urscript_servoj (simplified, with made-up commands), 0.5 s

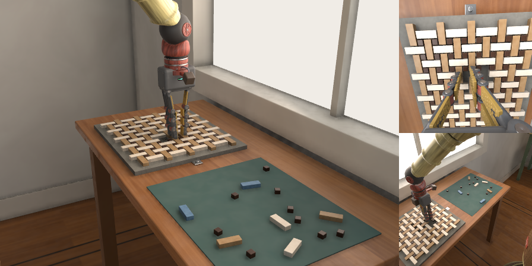R joints -3 49 23 63 0 45 -67, 750 42 39, 0 0 -100, -94 33 0, 21. Torso joints 249. Camera -22 -734 469, 69 62 -38, 67 -74 0
servoj([-0.0587, 0.8514, 0.4054, 1.1009, -0.0055, 0.7777, -1.1693])
rq_move(215)
set_torso([0.249])

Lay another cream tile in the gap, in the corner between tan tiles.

servoj([0.0248, 0.7557, 0.4297, 1.1846, 0.0024, 0.7714, -1.2676])
rq_move(208)
